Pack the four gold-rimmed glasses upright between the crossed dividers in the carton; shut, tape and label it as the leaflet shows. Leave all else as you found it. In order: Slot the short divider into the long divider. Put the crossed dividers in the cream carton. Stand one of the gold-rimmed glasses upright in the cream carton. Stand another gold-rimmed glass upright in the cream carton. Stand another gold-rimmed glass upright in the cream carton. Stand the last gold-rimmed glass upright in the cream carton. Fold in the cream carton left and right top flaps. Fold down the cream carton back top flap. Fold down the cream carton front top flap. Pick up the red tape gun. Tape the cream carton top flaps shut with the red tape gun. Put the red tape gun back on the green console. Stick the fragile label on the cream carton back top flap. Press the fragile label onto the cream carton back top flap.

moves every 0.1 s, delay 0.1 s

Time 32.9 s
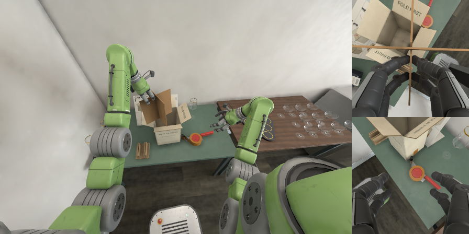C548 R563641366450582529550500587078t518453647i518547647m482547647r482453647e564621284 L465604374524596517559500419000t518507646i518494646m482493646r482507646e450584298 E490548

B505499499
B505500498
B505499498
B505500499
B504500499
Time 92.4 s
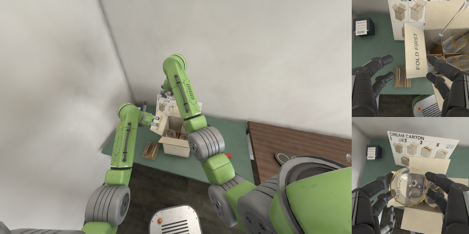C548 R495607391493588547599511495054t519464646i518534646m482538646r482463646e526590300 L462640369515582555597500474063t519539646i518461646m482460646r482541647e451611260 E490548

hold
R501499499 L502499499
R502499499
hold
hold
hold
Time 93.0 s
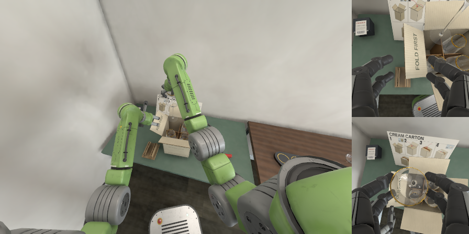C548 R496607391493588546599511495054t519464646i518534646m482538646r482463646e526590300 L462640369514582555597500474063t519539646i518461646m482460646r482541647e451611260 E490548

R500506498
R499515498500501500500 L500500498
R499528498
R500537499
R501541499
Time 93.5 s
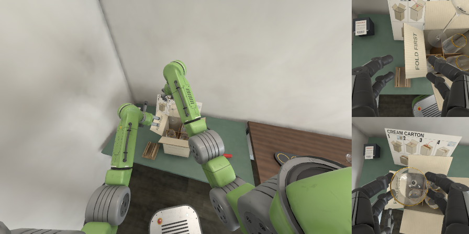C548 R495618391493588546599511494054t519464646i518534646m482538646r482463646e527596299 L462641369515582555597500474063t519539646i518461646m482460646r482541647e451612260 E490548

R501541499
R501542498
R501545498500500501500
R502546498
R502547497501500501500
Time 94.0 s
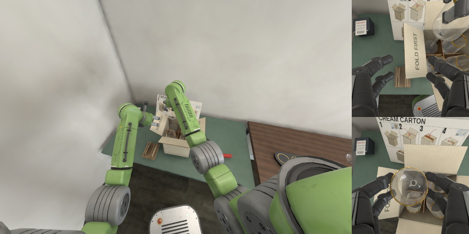C548 R496638391492588546599511494054t519464646i518534646m482538646r482463646e529606295 L462640369515582555597500474063t519539646i518461646m482460646r482541647e451612260 E490548

R502546497
R503543497502500502500
R503539498
R503537497
R502535497501500501500
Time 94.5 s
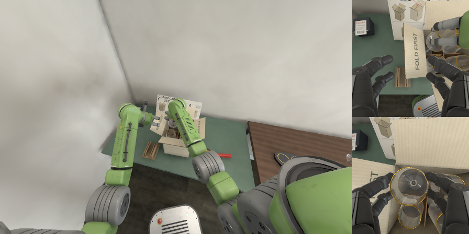C548 R497661391491588547599513494054t519464646i518534646m482538646r482463646e531616290 L462640369515582555597500474063t519539646i518461646m482460646r482541647e451612260 E490548

R502533497
R502529498501500501500
R501524498
R501518499e501510500 Le500499501
R500513499
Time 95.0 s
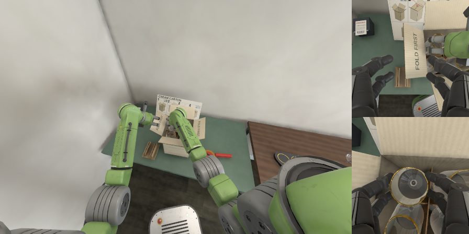C548 R497676390490587548599515494054t519464646i518534646m482538646r482463646e533622288 L462640369514582555597500474063t519539646i518461646m482460646r482541647e451611260 E490548

R500506499
R500501498
hold
hold
R501500499t500507500i501490499m501486498r501513498 L494499498500499499500t499503500i500497500m500497500r500502500
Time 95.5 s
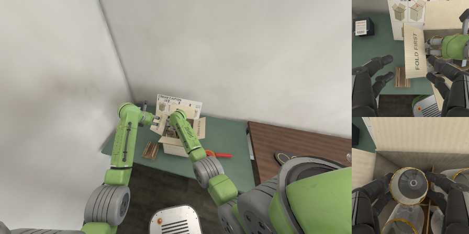C548 R497678390490587548599515494054t519464646i518534646m482538646r482463646e533623288 L462640369514582555597500474063t519539646i518461646m482460646r482541647e451611260 E490548

Rt500502500i500497500m500495500r500504500 L485500496500497499500t499507500i500493500m500494500r500505500
R502496499t500499500i500501500m500501500r500499500 L470500494499494497500
R501490499i500501500m500501500r500499500 L457500492498491495500i500496500
R501477499t500498500i500502500m500502500r500499500 L445498491498486493500r500502500
R500465499t500498500i500502500m500502500r500498500 L440498490498482491500
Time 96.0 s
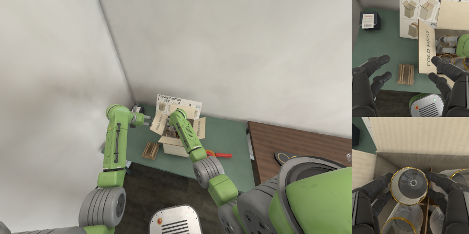C548 R498676390490587548599515494057t519463646i518536646m482540647r482461647e533623288 L448640366514582555599494484075t518546646i518454646m482455646r482545647e448610259 E490548

R500461498i500504500m500501500r500499500 L438496487498479490500
R500463499500498500500r500499500 L439494485497477490500
R500471500499490499500t500499500 L441494480497477491500
R500478500499481498500 L443494476497478492500
R497480500501473498500 L445495471496480493500
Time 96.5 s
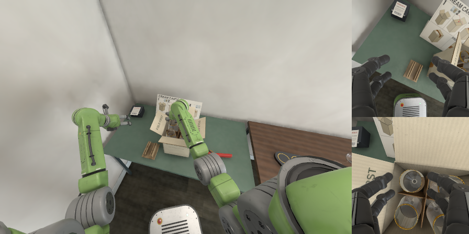C548 R498659390486587547599514503063t519461646i518539646m482541647r482461647e533618289 L417638359507583555595477522076t518546646i518454646m482454646r482546647e442608257 E490548

R493477500504468498500 L447494467496481494500
R489477500506465498500 L449495463496482495500
R484478500507465498500 L452496460497483496500
R479480501507465499500 L457495460497485497500
R475483501507465501500 L465496463498487498500
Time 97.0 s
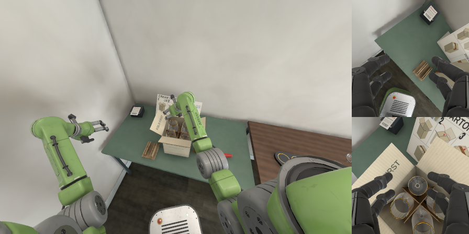C548 R491648391464584540581507558063t519460646i518540646m482541647r482460647e535614293 L390636341499586552580470551076t518546646i518454646m482454646r482546647e436609253 E490548

R471485501506465503500 L476498471498490498500
R467487499505465505500 L487499481499494499500
R465489496505468506500 L495498491
R465492493505473507500 L499499496499499500500
R472495492505480506500
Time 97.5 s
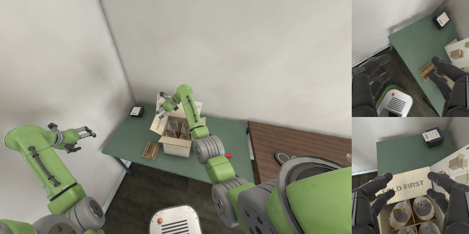C548 R474642390441578519535503594063t519460646i518540646m482541647r482460647e533608304 L381635331495586550572469561076t518546646i518454646m482454646r482546647e435610249 E490548

R481496493504488504500 L501499499500500500500
R491498495502494502500
R498499497501498501500
hold
hold
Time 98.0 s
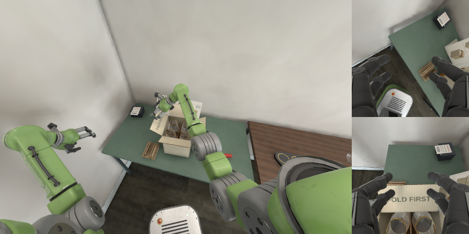C548 R467640388434574513519500598063t519460646i518540646m482541647r482460647e531607307 L381635331495587550572469562076t518546646i518454646m482454646r482546647e435610249 E490548

hold
hold
hold
L502499499
hold
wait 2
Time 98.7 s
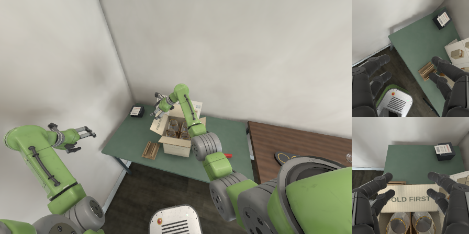C548 R467640388434574513519500598063t519460646i518540646m482541647r482460647e531607306 L381635331495587550572469562076t518546646i518454646m482454646r482546647e435610249 E490548

B500501498
B500503491
B499507480
B499511468
B499514458
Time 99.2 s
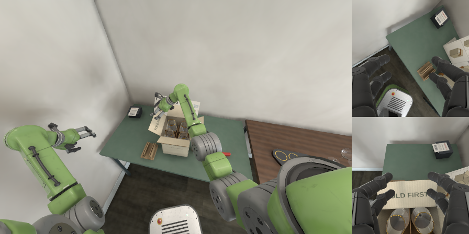C548 R467640387434574513519500598063t519460646i518540646m482541647r482460647e530607307 L381635331495587550572469562076t518546646i518454646m482454646r482546647e435610248 E490548

B499517448
B498520440
B498523432
B499524426
B499526421
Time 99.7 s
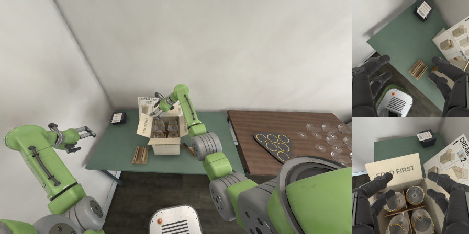C548 R467640388434574513519500598063t519460646i518540646m482541647r482460647e531607307 L381635331495587550572469562076t518546646i518454646m482454646r482546647e435610249 E490548

B499527418
B498528416
B499528415
B499528416
B499527419
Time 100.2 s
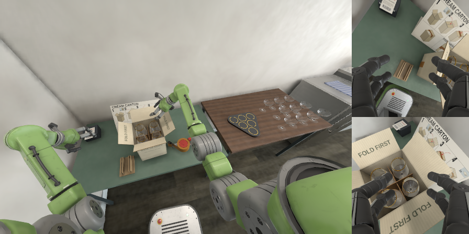C548 R467640388434574513519500598063t519460646i518540646m482541647r482460647e530607308 L381635331495587550572469562076t518546646i518454646m482454646r482546647e435610248 E490548

B498525423
B498524428
B499521435
B499519443
R501499499 B499516452
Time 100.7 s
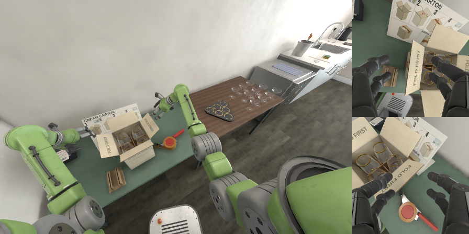C548 R467640388434574513519500598063t519460646i518540646m482541647r482460647e530607308 L381635331495587550572469562076t518546646i518454646m482454646r482546647e435610248 E490548

B499513461
L501499499 B499509472
B499505483
hold
hold
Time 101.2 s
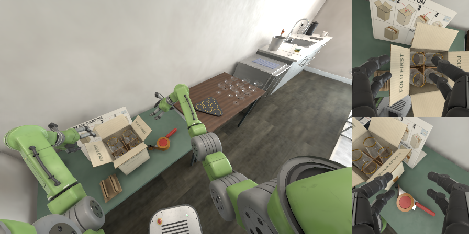C548 R467640388434574513519500598063t519460646i518540646m482541647r482460647e531607307 L381635331495587549572469562076t518546646i518454646m482454646r482546647e435610249 E490548

hold
hold
hold
hold
E512504
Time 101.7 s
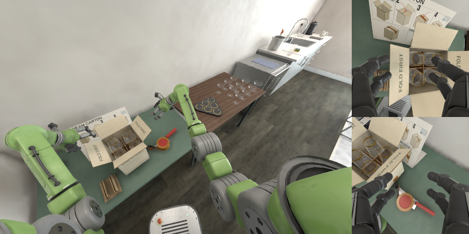C548 R467640388434574513519500598063t519460646i518540646m482541647r482460647e531607306 L381635331495587550572469562076t518546646i518454646m482454646r482546647e435610249 E490548

E538512
E567522
E583527
E576525
E551517
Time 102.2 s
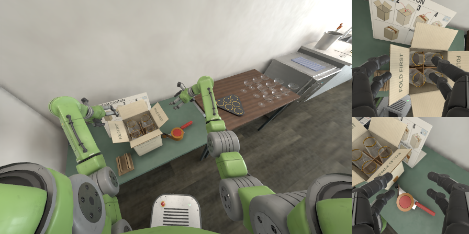C553 R507639392440574529543500590063t519460646i518540646m482541647r482460647e549605298 L409633359508587549585469542076t518546646i518454646m482454646r482546647e441608266 E505553

hold
hold
hold
hold
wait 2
R499512499t500504500i500496500m500496500r500504500e500498501 L500512498e500512500
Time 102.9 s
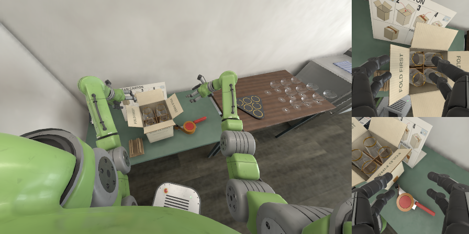C555 R528638391444574537555500584063t519460646i518540646m482541647r482460647e557605291 L427633370514587548590469530076t518546646i518454646m482454646r482546647e446607274 E512555

R497527499500499500500t500505500i500495500m500495500r500505500 L499527497500499500500
R494543499t500505500i500495500m500495500r500505500 L499542496
R491546499501499500500t500504500i500496500m500495500r500504500 L499547496500498500500
R490541497t500504499i500495499m500494499r500506499 L502541497
R489527496t500501500i500498500m500498500r500502500 L505526499
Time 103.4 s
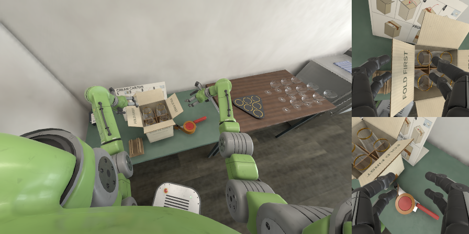C555 R525655391443574536553500585052t519466646i518534646m482535647r482466647e555609291 L427649369513587548589469532076t518546646i518454646m482454646r482546647e448616271 E512555

R485512493500499500500t500503500i500495500m500495500r500505500 L512511502
R479500491500497500500t500499501i500501501m500501501r500499501 L518498504501500498500
R472486489501492501500m500501500 L523482506503500494500
R466477487502488502500 L525471507504500491500
R460478485501486503500i500501500 L528471509504500490500
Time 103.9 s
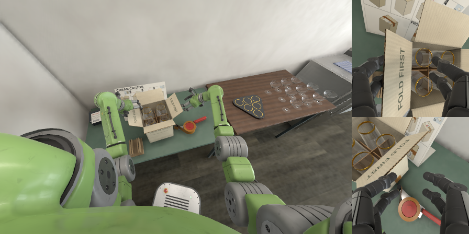C555 R516658388441574533549500587048t519468647i518532647m482532647r482468647e552611289 L433652371516586549588465532077t518546646i518453646m482454646r482546647e449617270 E512555

R455485482501485502500 L530478511503500491500
R456493479501485502500 L532490515
R458498477501486503500t499497500 L532499519m500504500
R460504476500486503500 L529508520500501501500m500506501
R462507476500485503500t500496500 L524513518500500502500m500507501
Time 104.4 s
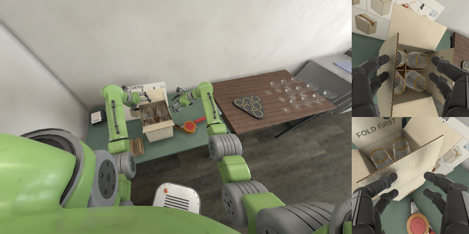C555 R492652377431570517524499597048t518469646i518533647m482533647r482468647e544609290 L450644380525581552584455530076t518546646i518454646m482450646r482546647e451614275 E512555

R469512479500485503500 L520518515498500506500m500507501
R477515483500486503500 L517522513496500510500m500508500
R489516491500488502500t500501500r500495501 L514523512495500516500
R500515499500491502500r500492501 L510523510494500520500m500508500
R506513502500495501500r500491501 L507521509494500521500
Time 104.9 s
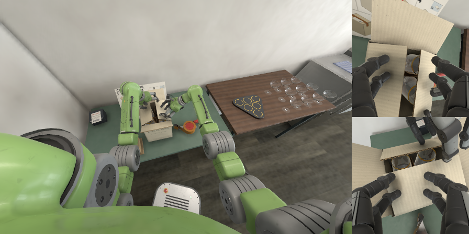C555 R480657370426568501501500600051t518466646i518533647m482533647r482473646e541608293 L457653387513587547589469532076t518546646i518454646m482454646r482546647e454614282 E512555

R505512501r500492501 L504520509494500519500
Rr500493501 L503517506495500514500
R503505498 L501514503497500509500m500501501
R503502498r500495501 L500510501m500499501
L499508500
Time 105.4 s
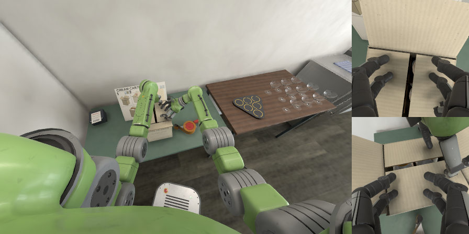C555 R481661370426567498497500600050t518467646i518533647m482533647r482466646e541607296 L459662390487592538594499534076t518546646i518454646m482458646r482546647e459614290 E512555

L499507499m500497500
Rr500501500 Lm500497500
Rr500504500 L499505499m500496500
hold
Lm500495500
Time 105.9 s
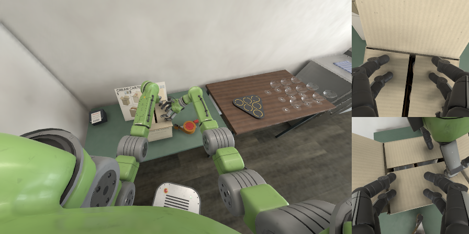C555 R481661370426567498497500600050t518467646i518533647m482533647r482465647e541607296 L459663391487591538594499534076t518546646i518454646m482457646r482545646e459614291 E512555

Lm500495501
R500498499 Lm500494501
R500493499 Lm500494501r500502501
R500485499 Lm500494500
R503474497498502498500
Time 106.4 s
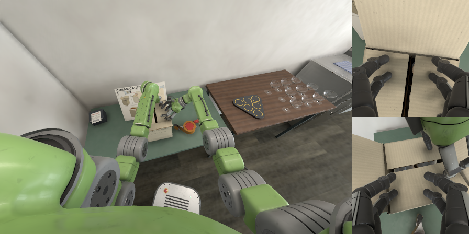C555 R481658370426567498497500600050t518467646i518533647m482533647r482466647e541607296 L459663391487591539594499534076t518546646i518454646m482455647r482545647e459614291 E512555

R506464493496505495500e501496493 Lr500502500
R514456485492508490500 Lm500495500e500509501
R521451477488511486500 Lr500502500
R526449471486513484500
R527452465487515483500
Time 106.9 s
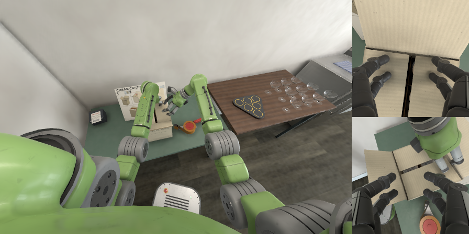C555 R489637362439579498514513598050t518467646i518533647m482533647r482466647e542600288 L459663391487591538594499534076t518546646i518454646m482454647r482546647e459616291 E512555

R527457459488516483500 Lr500502500
R524463454490518483500e501480467
R517475449493519485500e499498463 Le500499500
R508489447497520487500 Lr500503500
R495511449501520491500
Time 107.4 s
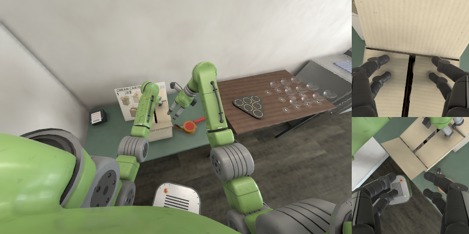C555 R500622339461592504549517585050t518467646i518533647m482533647r482466647e542597269 L459663391487591539594499534076t518546646i518454646m482453647r482546647e459615291 E512555

R483527454506521495500
R476542463509521497500 L499503498
R475545474510521498500
R481539486508519499500
R489530494505515499500
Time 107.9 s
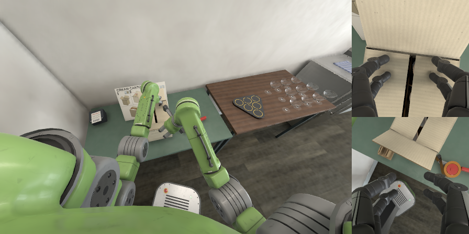C555 R491638325472592528576503565050t518467646i518533647m482533647r482466647e543614250 L459663392487591539594499534076t518546646i518454646m482453647r482546646e459615292 E512555

R496528500502509499500
R498532502 Lm500497499
R498533505 Lm500498500
R498530509 Lr500502501
R497516516502499501500
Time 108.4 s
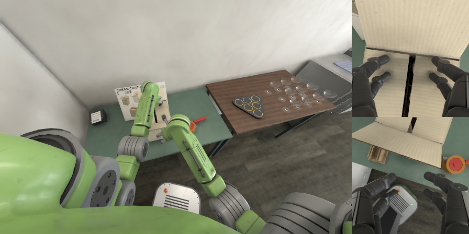C555 R489655326477591533583501556050t518467646i518533647m482533647r482466647e544623246 L459663392487591539594500534076t518546646i518454646m482453646r482546646e459615291 E512555

R495501522503497502500
R494489526505495503500
R493484528506494504500 Lm500499500r500502500
R492484531506493505500
R492488533506493505500
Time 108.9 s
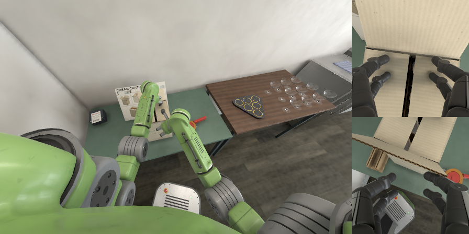C555 R486652338470588537578500562050t518467646i518533647m482533647r482466647e542623251 L459663392487591539594500534076t518546646i518454646m482453646r482546647e459615291 E512555

R491494535507492505500
R491499536507492506500i500501500
R491504535507492506500 Lm500500501
R493507534506493506500
R493510532506493506500
